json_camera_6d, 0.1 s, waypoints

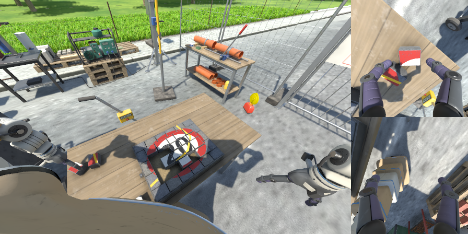R 381 259 413, 0 68 73, 88 35 -32, 126, tips 0 -74 146, 0 74 147. L -530 248 603, 0 68 73, -95 -23 21, 78, tips 0 46 146, 0 -49 147. Base. Camera 1486, 0 -68 -73
{"right": {"position": [0.381, 0.259, 0.413], "rotation": [0.474, -0.644, 0.600, 0.881, 0.347, -0.323], "gripper": 0.126, "thumb": [0.000, -0.074, 0.146], "index": [0.000, 0.074, 0.147]}, "left": {"position": [-0.530, 0.248, 0.603], "rotation": [-0.315, 0.696, -0.646, -0.949, -0.230, 0.215], "gripper": 0.078, "thumb": [0.000, 0.046, 0.146], "index": [0.000, -0.049, 0.147]}, "base": [0.000, 0.000, 0.000]}

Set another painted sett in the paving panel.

{"right": {"position": [0.381, 0.259, 0.413], "rotation": [0.474, -0.644, 0.601, 0.881, 0.347, -0.323], "gripper": 0.126, "thumb": [0.000, -0.074, 0.146], "index": [0.000, 0.074, 0.147]}, "left": {"position": [-0.530, 0.271, 0.627], "rotation": [-0.317, 0.696, -0.645, -0.949, -0.232, 0.216], "gripper": 0.056, "thumb": [0.000, 0.037, 0.146], "index": [0.000, -0.034, 0.147]}, "base": [0.000, 0.000, 0.000]}
